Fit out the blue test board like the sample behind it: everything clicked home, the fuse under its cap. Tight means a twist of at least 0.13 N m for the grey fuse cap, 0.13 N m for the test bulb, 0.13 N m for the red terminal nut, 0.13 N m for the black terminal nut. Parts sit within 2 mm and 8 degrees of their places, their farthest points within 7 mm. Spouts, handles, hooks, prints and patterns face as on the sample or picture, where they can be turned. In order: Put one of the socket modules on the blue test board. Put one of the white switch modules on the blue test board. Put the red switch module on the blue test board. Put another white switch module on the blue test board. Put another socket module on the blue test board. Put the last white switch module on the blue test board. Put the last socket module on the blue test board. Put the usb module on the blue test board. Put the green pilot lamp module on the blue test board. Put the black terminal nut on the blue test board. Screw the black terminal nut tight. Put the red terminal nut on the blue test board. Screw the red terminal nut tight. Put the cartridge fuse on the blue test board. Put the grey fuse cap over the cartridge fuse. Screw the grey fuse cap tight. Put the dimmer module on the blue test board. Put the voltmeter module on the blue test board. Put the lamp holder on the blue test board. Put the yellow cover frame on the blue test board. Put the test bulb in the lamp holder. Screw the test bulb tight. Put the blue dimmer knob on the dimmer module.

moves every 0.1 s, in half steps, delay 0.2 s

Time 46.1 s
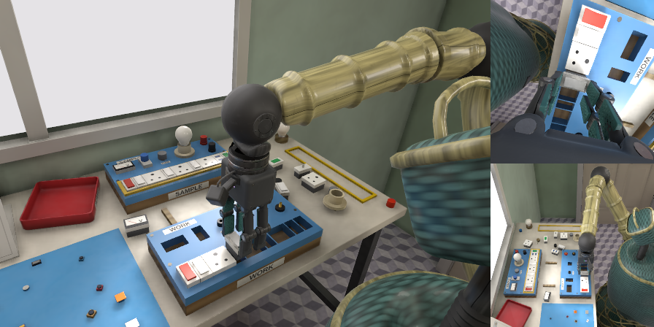C531 R503605362500600500444500583043e613532409

R500510500
R500512500e494506508
R500516500
R500520500
R500524500
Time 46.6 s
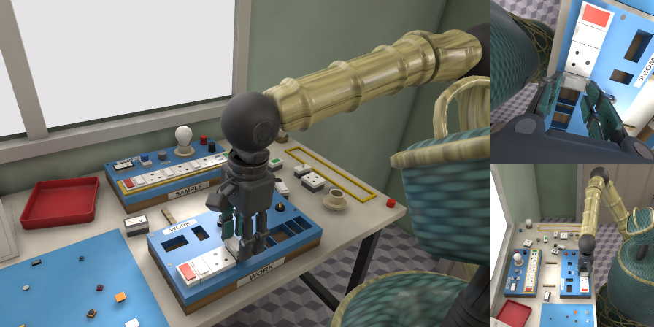C531 R503608362500600500444500583043e612533410

R500532500
R500534500
R500542500
R500546500501500496500
hold
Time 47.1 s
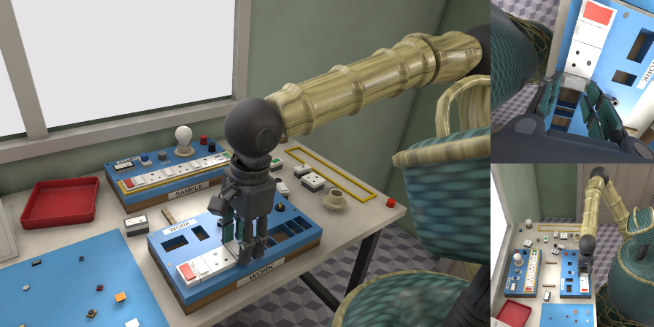C531 R503610362498600500444499583043e612533411

R497500500500500500500
hold
hold
hold
hold
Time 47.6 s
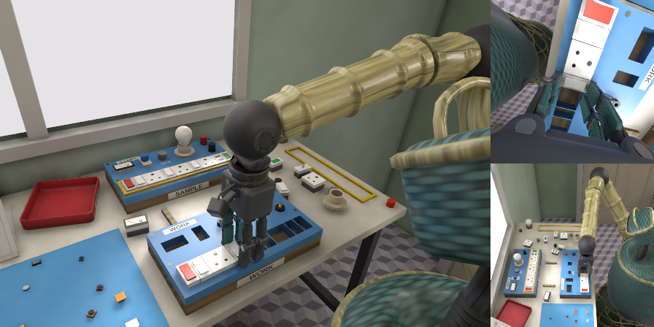C531 R503611362499600499444500583043e612533411

R499498502501500498500
R499496502
R499494502
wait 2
R499498502501500498510
R499500502
hold
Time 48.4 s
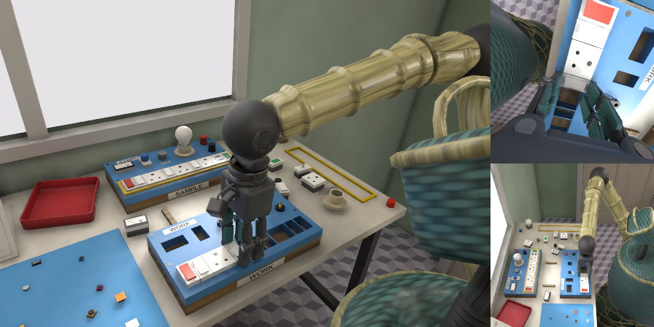C531 R503611362499600499444500583044e612533411

R500502500
hold
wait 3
R500488500
R502474501500502500500e508496499
R510464514502510501500e524496497
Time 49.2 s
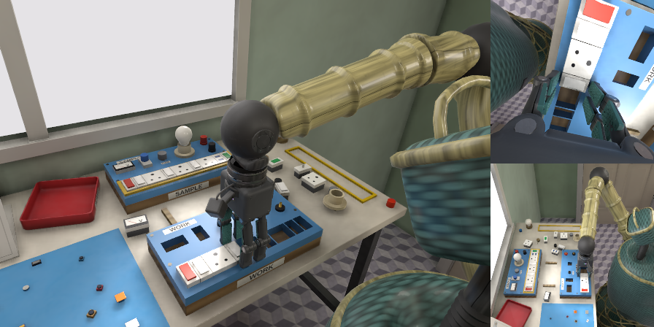C531 R503611362500600500444500583054e611533410

R521464532500520500507
R538470557500534500500
R549478573500546500500
R556486584500552500500e586500492
R561492590500556500500e586504492
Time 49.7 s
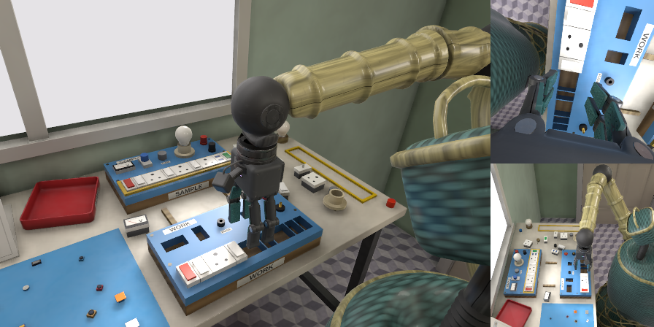C531 R507603369500600500457500591061e621531409

R564498594501558498500e583506490
R562500593501558498500e578506487
R562504593501558498500e574508486
R562506593503558500500e568508487
R560510591503558500500e561510487
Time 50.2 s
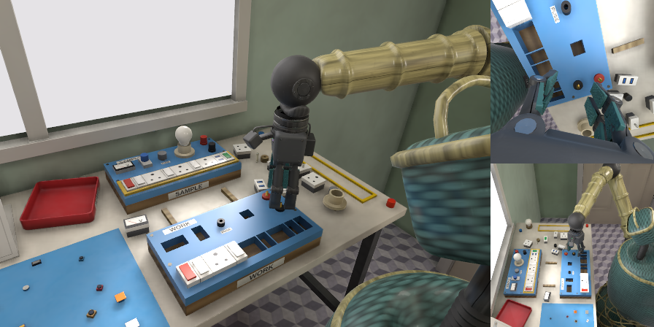C531 R524601394500600499508501600061e644533407

R560512591501558498500e556510486
R559516590501556498500e550510489
R555520585503552500500e543510491
R547524572503544500500e532510493
R539526559501536498500e522510496
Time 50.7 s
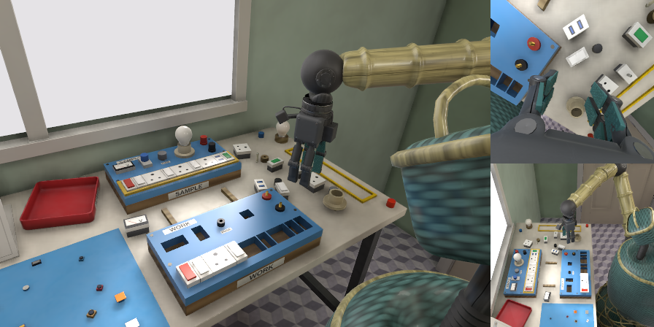C531 R541604418500600499558501581061e661536404

R526526540501526498500e513508499
R513522524503516500500
R505514511
R500508503
hold
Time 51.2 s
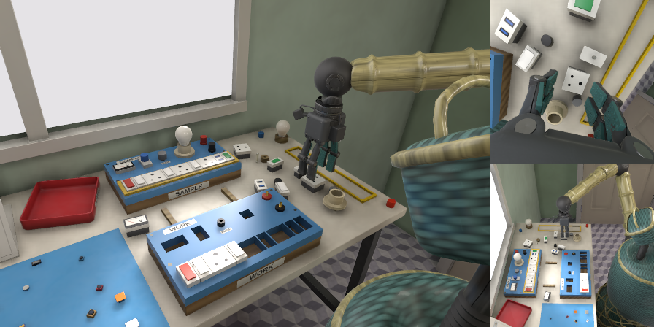C531 R550611432500600500580500560061e667539403

hold
hold
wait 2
R500506500498500499500
R500514500
R500518500
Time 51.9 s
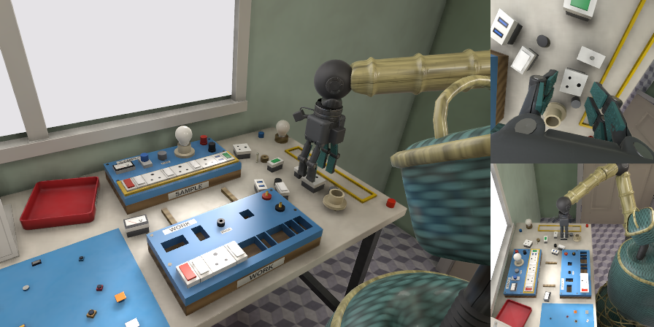C531 R551612433500600501580500560061e667539403

R501516498
R500516500
R500516500
R500512500
R500506500
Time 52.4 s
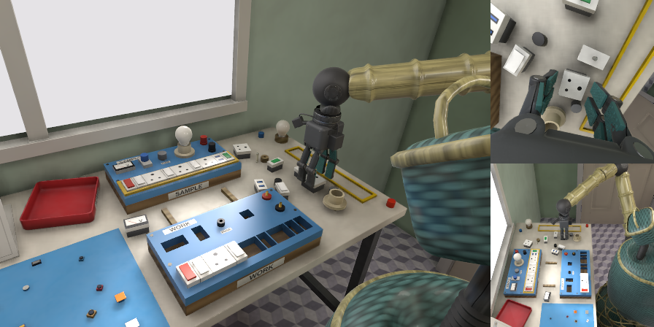C531 R551617433500600500580500560061e666540404

hold
R498502499
R498500499500500500474
hold
hold
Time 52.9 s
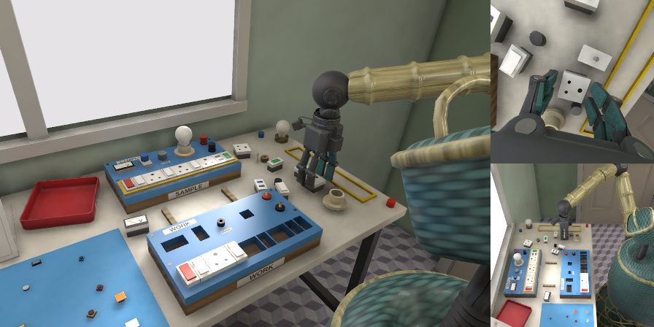C531 R551618433500600500580500560060e666540405

hold
hold
hold
R498484499e504502501
R496468495500496500500
